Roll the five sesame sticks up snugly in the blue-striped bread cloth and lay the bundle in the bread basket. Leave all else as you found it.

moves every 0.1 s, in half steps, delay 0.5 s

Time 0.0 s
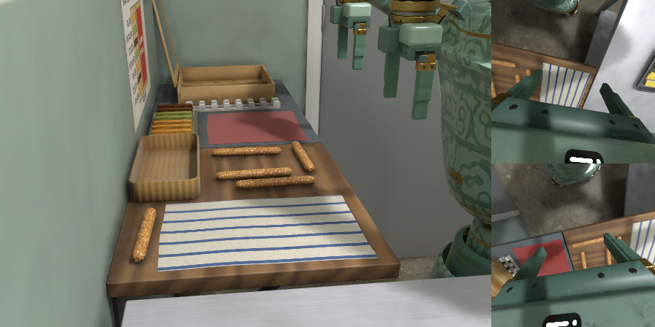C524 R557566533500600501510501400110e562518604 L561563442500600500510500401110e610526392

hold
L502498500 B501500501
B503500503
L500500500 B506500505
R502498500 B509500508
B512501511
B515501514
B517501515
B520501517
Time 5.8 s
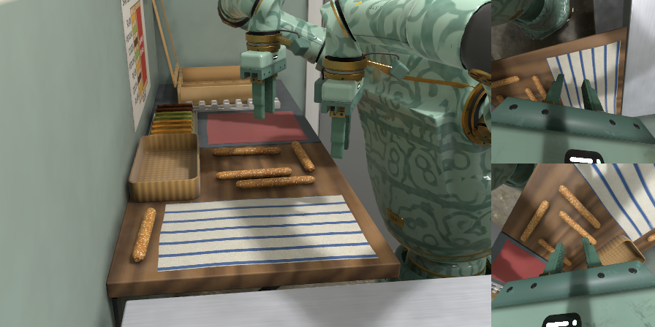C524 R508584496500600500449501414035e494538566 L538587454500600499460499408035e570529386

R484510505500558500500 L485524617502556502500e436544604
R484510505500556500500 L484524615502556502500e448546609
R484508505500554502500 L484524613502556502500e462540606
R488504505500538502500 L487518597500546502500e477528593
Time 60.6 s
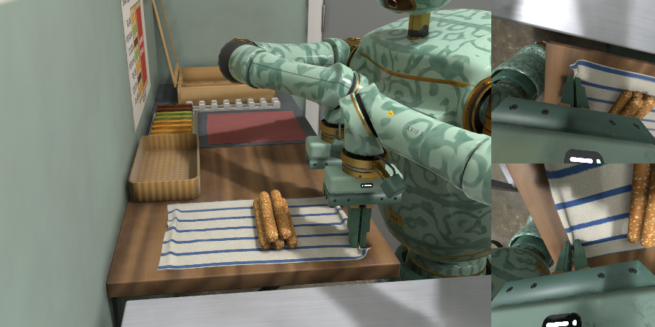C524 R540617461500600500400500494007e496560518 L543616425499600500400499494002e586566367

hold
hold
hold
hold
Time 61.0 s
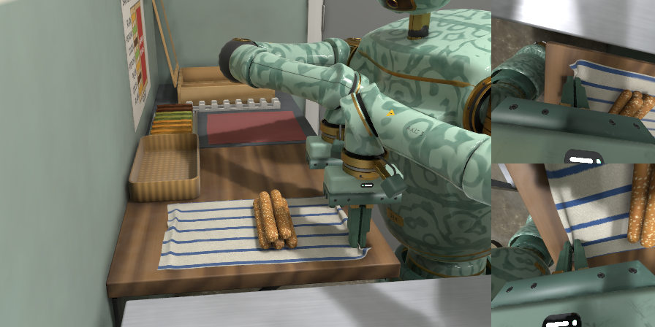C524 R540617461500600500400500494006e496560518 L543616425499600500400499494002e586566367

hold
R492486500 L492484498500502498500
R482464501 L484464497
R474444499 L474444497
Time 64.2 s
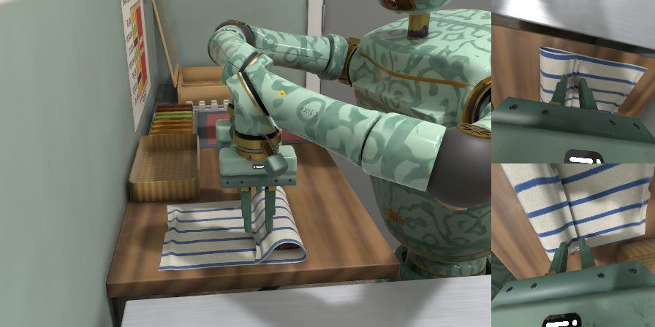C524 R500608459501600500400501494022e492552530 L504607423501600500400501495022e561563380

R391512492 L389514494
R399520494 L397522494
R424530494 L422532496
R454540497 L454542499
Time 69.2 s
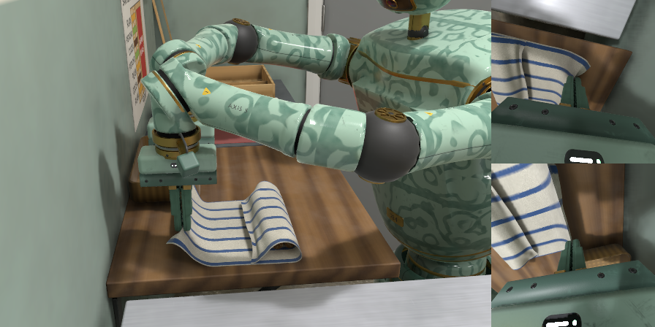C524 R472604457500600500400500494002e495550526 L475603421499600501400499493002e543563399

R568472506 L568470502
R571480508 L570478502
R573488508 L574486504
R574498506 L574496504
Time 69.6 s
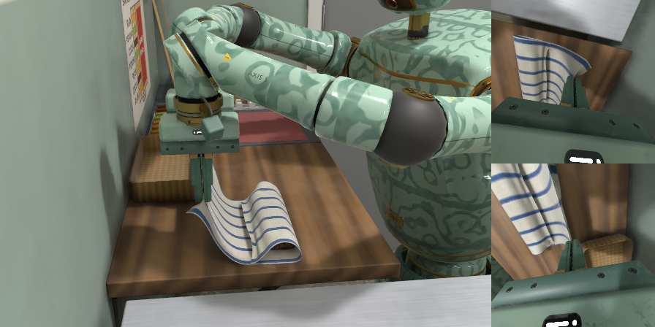C524 R481592458500600500400500494002e496542528 L484591421500600501400500493002e549555393

R574508506 L574506502
R572518506 L570516502
R569526508 L568524502
R565536508e491530488 L564534502
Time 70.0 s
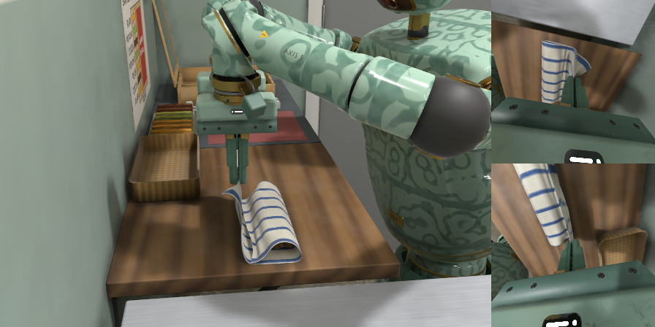C524 R495586459500600500400500494002e497538530 L498585422499600501400500493002e558549385

R558544507 L558542503
R550554505 L548552501
R542562506502500498500 L540558502
R532568504 L530564500
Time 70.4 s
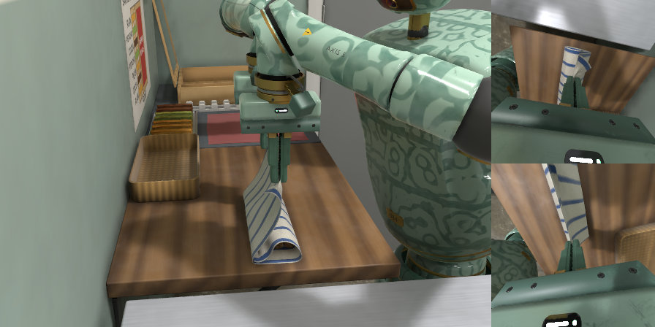C524 R510587459500600500400500494002e498538530 L513586423500600501400500493002e568549378

R522570505 L520566499
R516564503 L514562501
R514552503 L512550501
R510532503 L508528500
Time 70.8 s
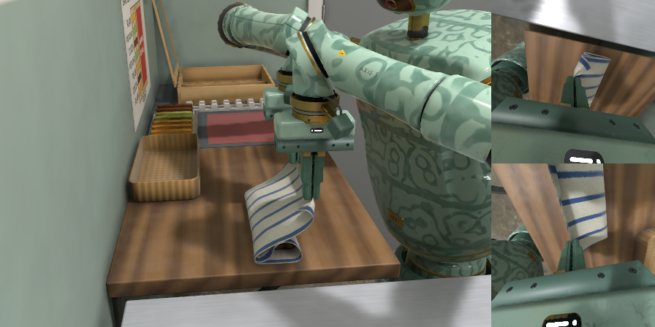C524 R522596460500600500400500494002e496544527 L525595424500600501400500493002e575554373

L504510498
hold
hold
hold
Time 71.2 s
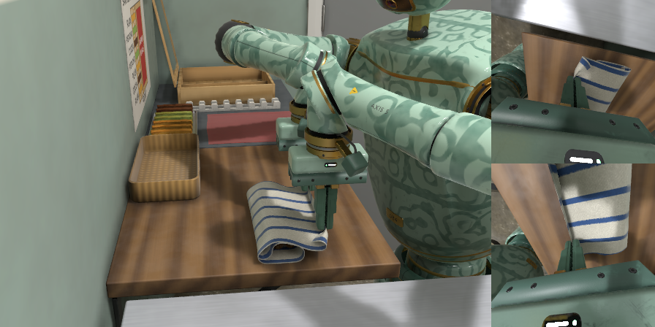C524 R527609460500600500400500494002e495552525 L530609424501600501400501493002e577562370

hold
hold
hold
hold
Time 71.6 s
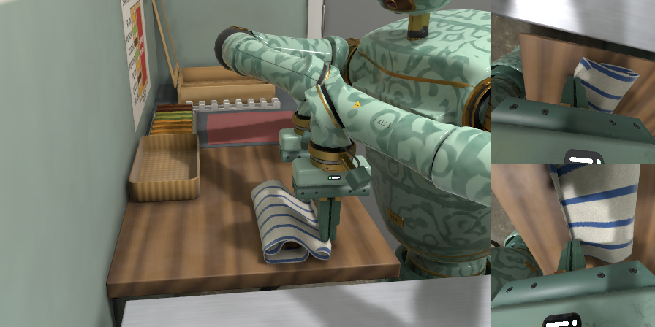C524 R528613461500600500400500494002e494555524 L531613424501600501400501493002e578564369

hold
R502498500500500500500 L502498500500500500500
hold
R500500502 L500500500
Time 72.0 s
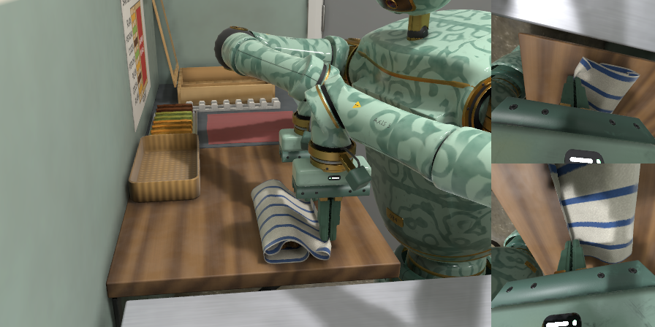C524 R528613461500600500400500494002e494555524 L531613424501600501400501493002e578564369

hold
hold
hold
hold
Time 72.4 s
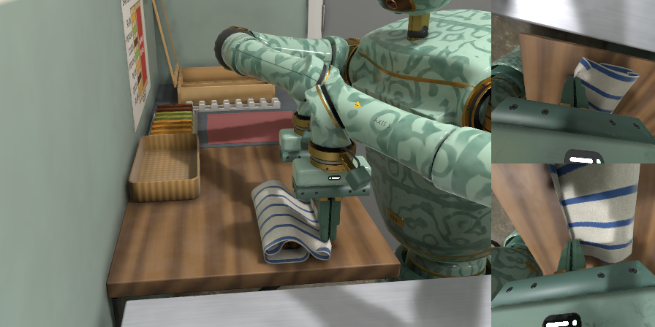C524 R528613461500600500400500494002e494555524 L531613425501600502400501493002e578564369

L500498500
hold
hold
L502500500
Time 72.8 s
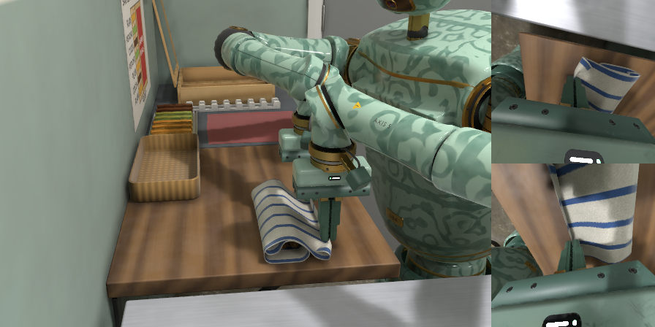C524 R528613461500600500400500494002e494555524 L531613425501600502400501493002e578564369

R502498500500500500520 L502500500500500500520
hold
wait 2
R500496502 L500494500
R500480502 L498472498498500500500
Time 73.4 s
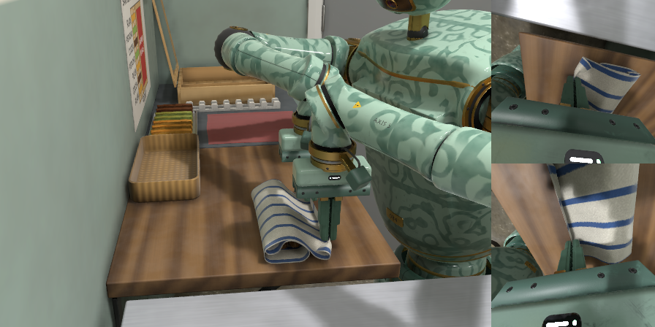C524 R528613461500600500400500494002e494555524 L531613425501600502400501493002e578564369

R500462498502500500500 L499452490
R491448490 L514438469498500500500
R479448475500500500500 L531438444
R464466460 L544450421
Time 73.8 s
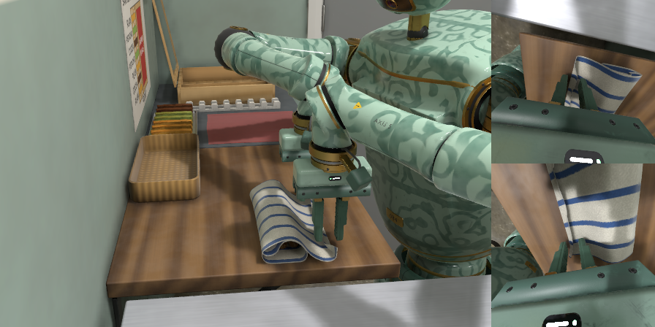C524 R528613461500600500400500494022e494555524 L531613425501600502400501493022e578564369

R451488447 L551462407
R445500441 L553470403498500500500
R447500443 L551472409
R455498454 L542478428
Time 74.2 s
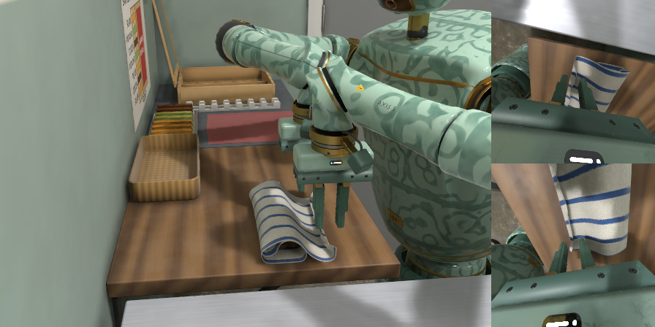C524 R527606460501600501400501494022e495550524 L532604422501600501400501493022e581559369

R468500468498500502500 L529484448
R483500483 L515492473
hold
hold
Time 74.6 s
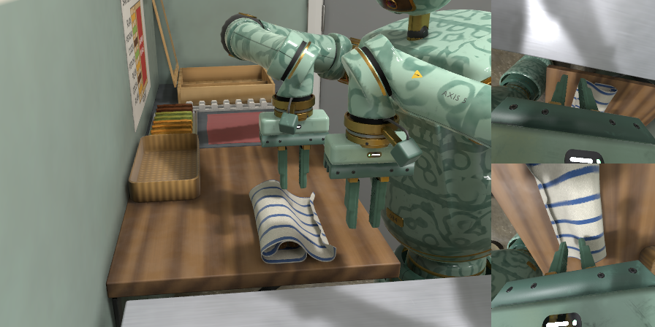C524 R518602450501600501400501494022e499547519 L542595404500600501400500493022e600558364

hold
hold
R500500500500500500540
R500500500500500500540
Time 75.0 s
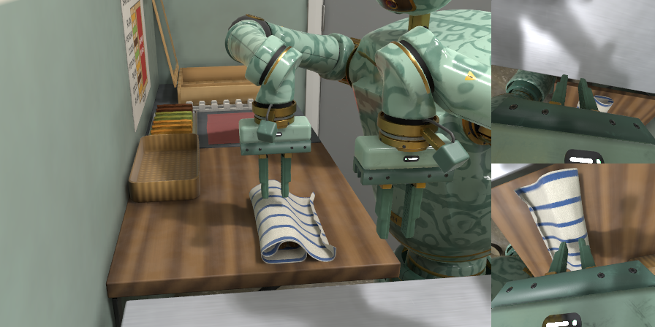C524 R511602443501600501400501494022e501548514 L548592392500600501400500494022e611560364

R502500500500500500540
R502498502500500500532
hold
hold
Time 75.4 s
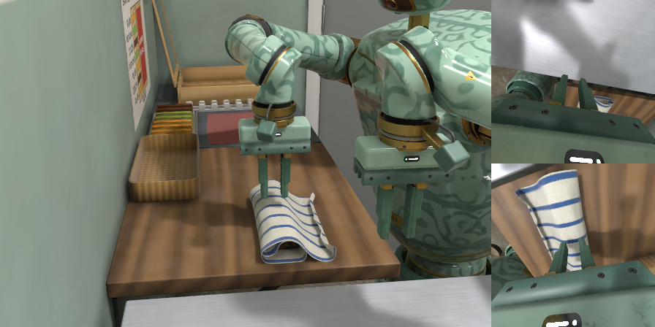C524 R510602443501600500400501494022e501548514 L548592392500600501400500493022e611560364

R502502500
R504518502500498500500
R508532504
R506540504500498500500
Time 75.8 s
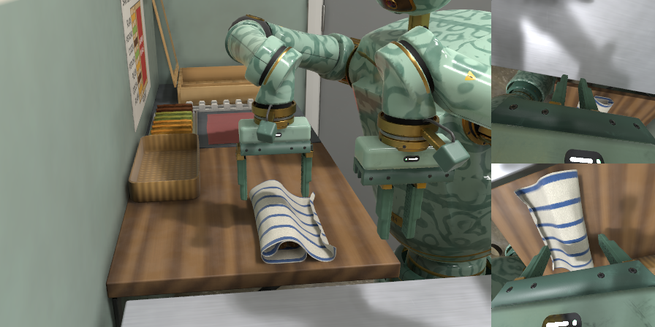C524 R510602443501600500400501494092e502548514 L548592392500600501400500493022e611560364

R504538504
R502534502
R502532502
R502530500
R502526500
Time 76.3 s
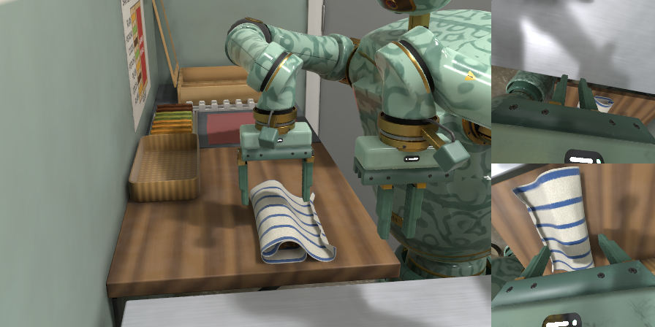C524 R511606443501600500400501493092e501550514 L548592392500600501400500493022e611560364

R500514502
hold
hold
R502500500
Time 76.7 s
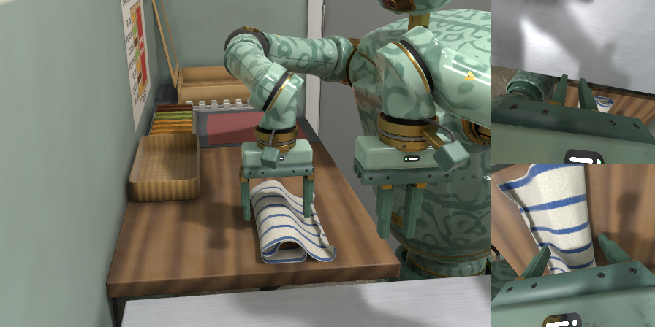C524 R512613443501600501400501492092e500554514 L548592392500600501400500493022e611560364

R502500500500500500494
hold
R500500500500500502494
hold
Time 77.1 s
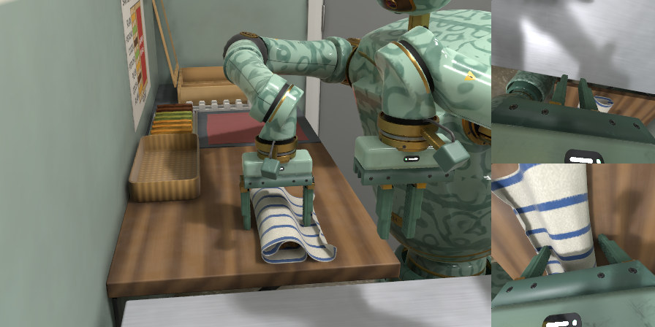C524 R512617443501600501400501492092e499556514 L548592392500600501400500493022e611560364

R500500500500500500494
hold
R500500500500500500494
hold
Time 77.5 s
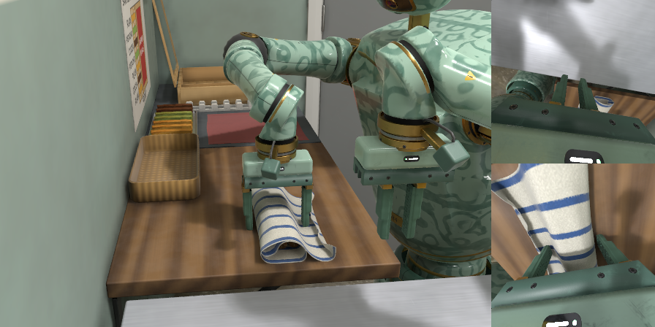C524 R512617443501600501400501492086e499556513 L548592392500600501400500493022e611560364

R502500502498500502495
hold
R500500500
R500500500
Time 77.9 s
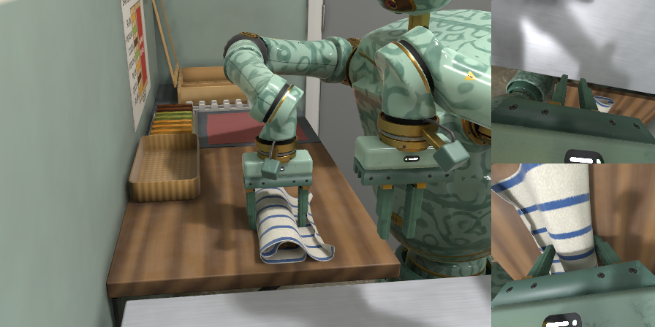C524 R512617443501600501400501492074e499556513 L548592392500600501400500493022e611560364

hold
hold
hold
R500498500500500500496
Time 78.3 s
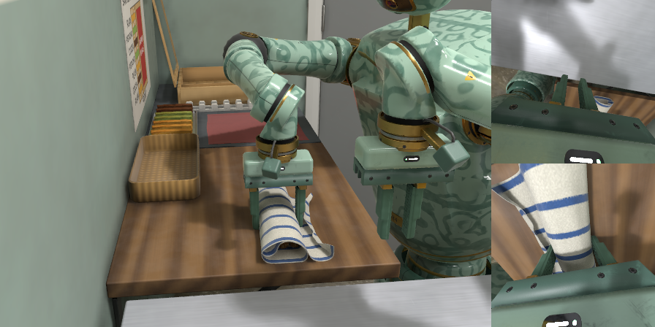C524 R512617443500600500400500492063e499556514 L548592392500600501400500493022e611560364

hold
R500498502500500500496
R500498502
R500496500500500500496
R502494500
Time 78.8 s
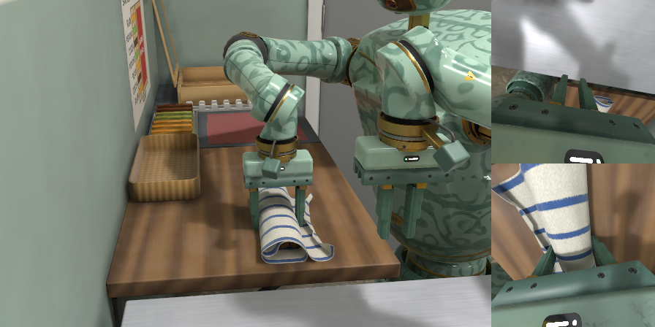C524 R512617443501600500400501492063e499556514 L548592392500600501400500493022e611560364

R502496500500500500496
R502496502
R500496502500500500496
R500494500
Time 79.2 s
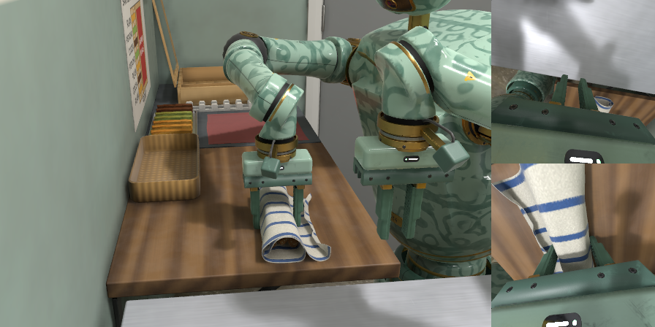C524 R512617443501600500400501492057e499556514 L548592392500600501400500493022e611560364

R500496500500500500496
R502496500500500500506
R502496502500500500506
R500496502500500502506
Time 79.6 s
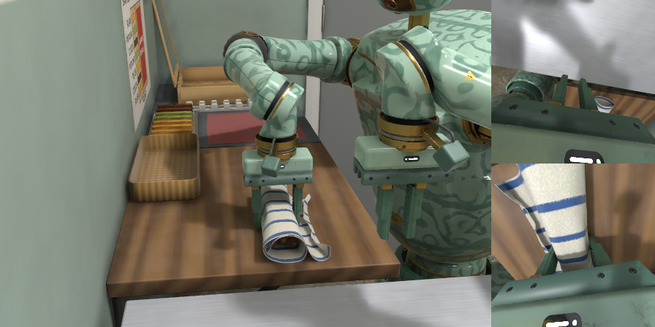C524 R512616443501600500400501492054e499556514 L548592392500600501400500493022e611560364

R500496500500500502506
R500496500500500500506
R502496500500500500506
R500496502500500500506
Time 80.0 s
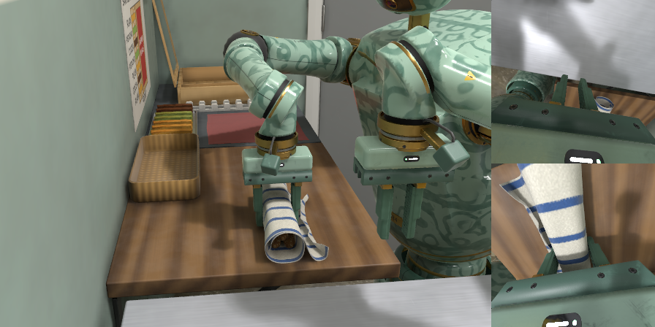C524 R512615443501600500400501492048e499555514 L548592392500600501400500493022e611560364

R502498502500500500506
R500496502
hold
R500496500
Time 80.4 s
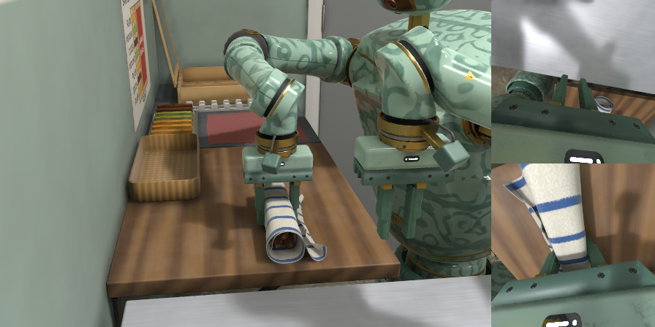C524 R512615443500600500400500492043e500555514 L548592392500600501400500493022e611560364

R502496500
R502496500
hold
R500496502
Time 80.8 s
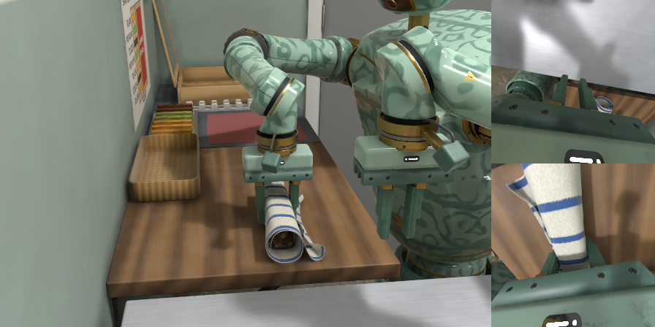C524 R512614443500600500400500492042e500555514 L548592392500600501400500493022e611560364

hold
R502494500
hold
R500496500
R500496502
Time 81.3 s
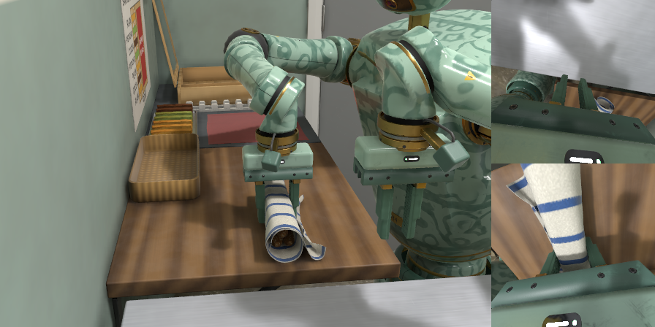C524 R512614443500600500400500492042e500554514 L548592392500600501400500493022e611560364

hold
R502496500
R502496500
hold
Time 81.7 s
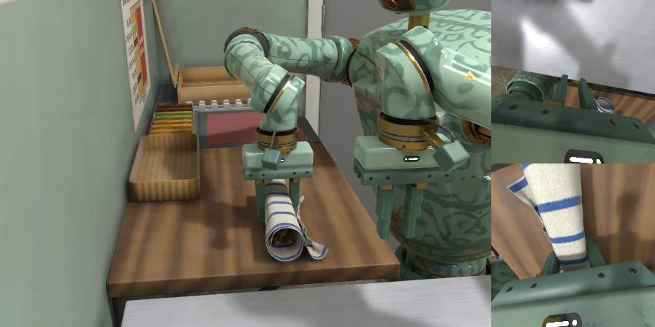C524 R512613443500600500400500492042e500554514 L548592392500600501400500493022e611560364

R500496502
R500494502
hold
R502496500
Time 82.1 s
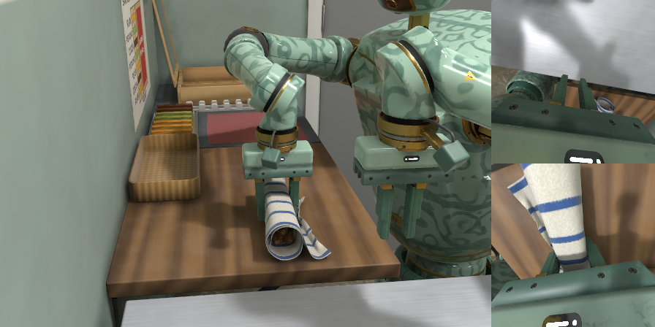C524 R512613443500600500400500492042e500554514 L548592392500600501400500493022e611560364

hold
R500496500
hold
R502496502
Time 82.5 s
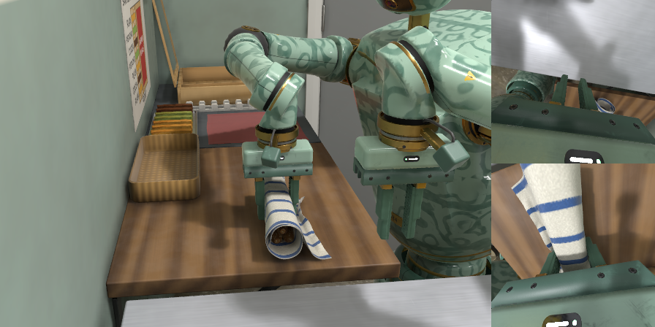C524 R512612443500600500400500492042e500553514 L548592392500600501400500493022e611560364

R502496502
hold
R500496500
hold
hold
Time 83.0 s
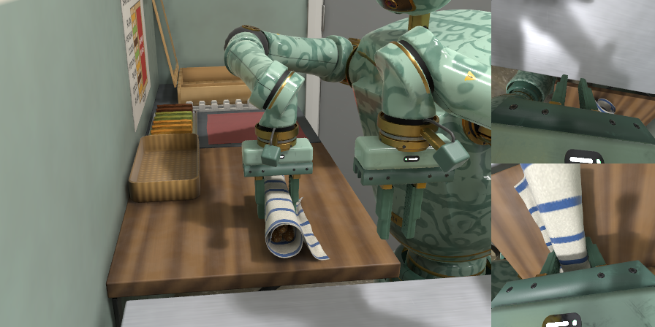C524 R512612443500600500400500492042e500553514 L548592392500600501400500493022e611560364

hold
hold
hold
hold
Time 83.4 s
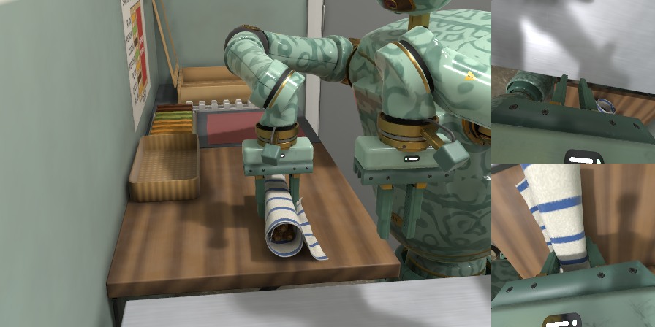C524 R512611443500600500400500492042e500553514 L548592392500600501400500493022e611560364

R502492500
R502482500
R500466502
R500452502
R498440504500500500506
R494436506
R477442523500500500506
R460456542
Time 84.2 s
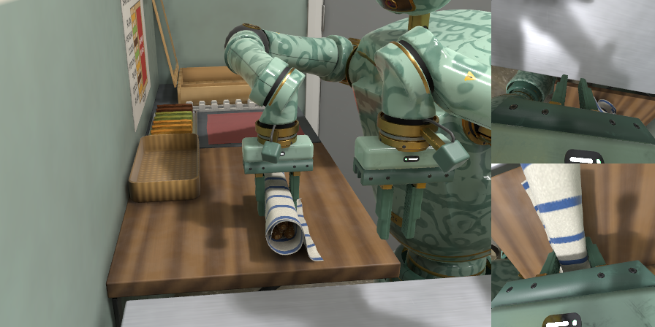C524 R512610443500600500400500492042e500552514 L548592392500600501400500493022e611560364

R445474557500500500506
R436490566e469500562
R432498568502498500500
R432500570
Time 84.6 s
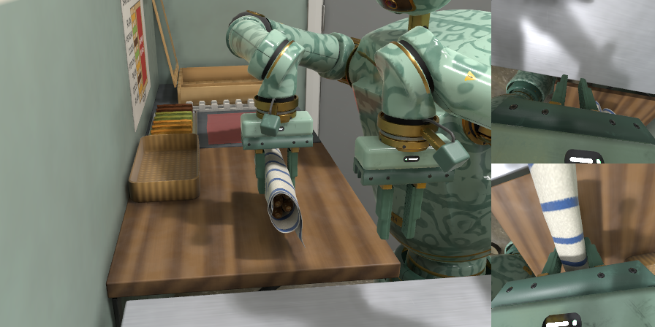C524 R511599444500600500400500492038e502545515 L548592392500600501400500493022e611560364

R432498570
R432498570
R432496570
R432498570
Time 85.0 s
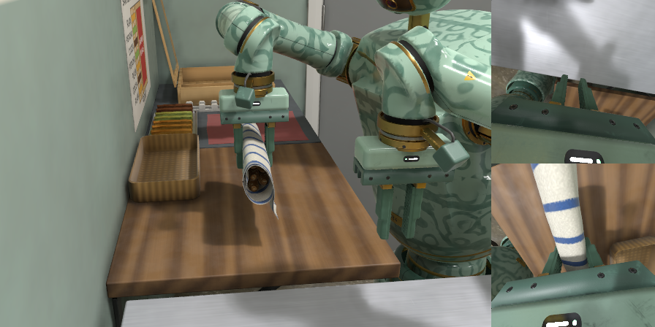C524 R501593454500600500400500492037e497542526 L548592392500600501400500494022e611560364

R434498568500498502500
R432498568
R432496568
R434498570
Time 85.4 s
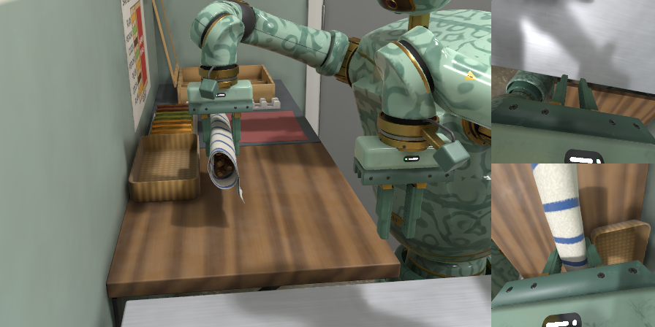C524 R486593469501600500400501491037e493542540 L548592392500600501400500493022e611560364

R434500570
R437504564
R456518545
R477530523
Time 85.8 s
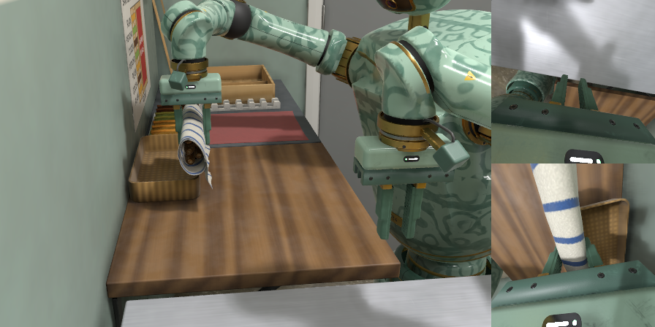C524 R472593483501600500400501490037e492542552 L548592392500600501400500493022e611560364

R492524508
hold
hold
hold
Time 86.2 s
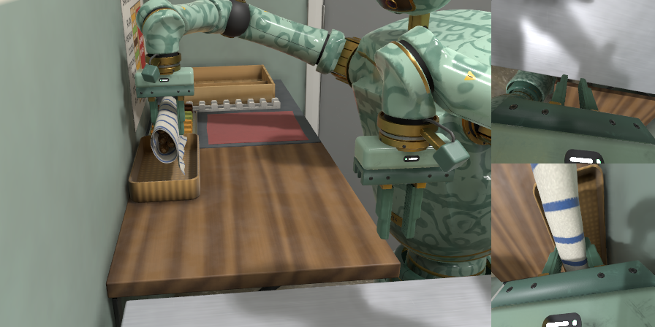C524 R458593498501600500400501490037e492543561 L548592392500600501400500493022e611560364

hold
hold
hold
R502514502
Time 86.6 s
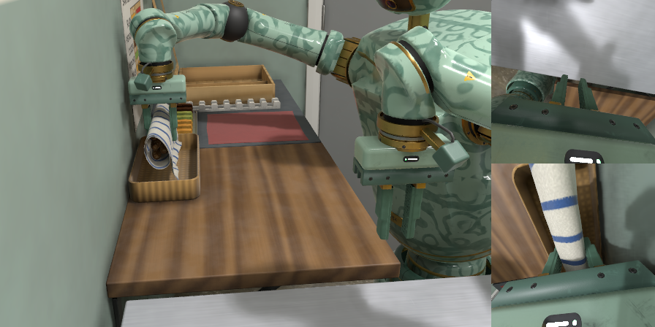C524 R455598501501600501400501490037e491545563 L548592392500600501400500493022e611560364

R502532502
R504542502498500502500
R506538500
R508532502
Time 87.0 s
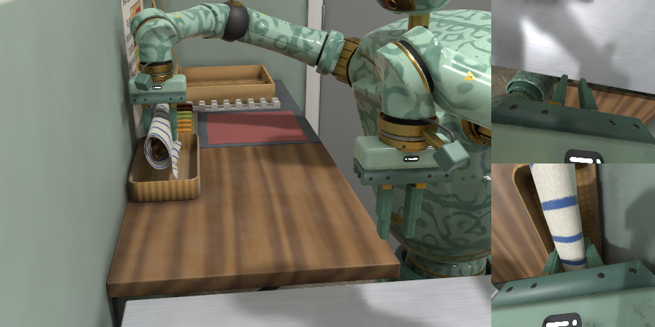C524 R455598501501600501400501490037e491545563 L548592392500600500400500493022e611560364

R508526502
R508522502
R508518502
R506510502
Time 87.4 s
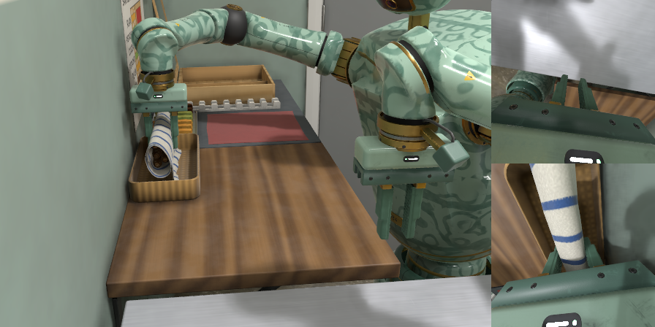C524 R456603501500600500400500490037e490548564 L548592392500600501400500494022e611560364

hold
hold
R502498500500500500529
hold
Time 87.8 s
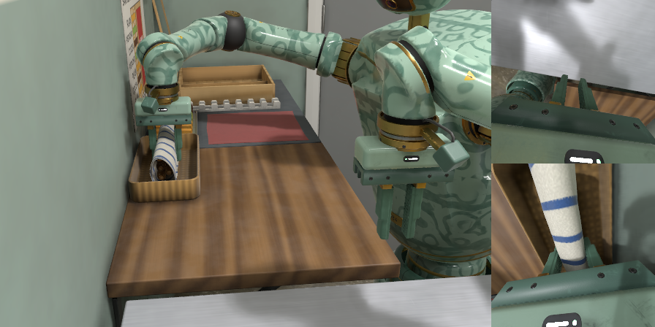C524 R457610501500600500400500490037e489552566 L548592392500600501400500493022e611560364

hold
hold
hold
hold
